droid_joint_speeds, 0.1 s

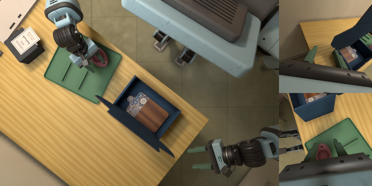R joints 91 57 -56 112 -86 78 -32, 496 -209 101, 12 49 -86, 99 -15 5, 52. L joints 110 84 -76 118 -87 38 -1, 549 334 206, 70 -48 -52, -57 -82 -1, 54. Torso joints 391. Base. Camera 454 22 1015, 3 -1 -100, -61 79 -2

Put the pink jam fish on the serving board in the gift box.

[-0.38, 0.38, 0.17, -0.22, 0.42, -0.27, -0.63, 0.55, 0.00, 0.00, 0.00, 0.00, 0.00, 0.00, 0.01, 0.51, 0.000, 0.000, 0.000, 0.00]
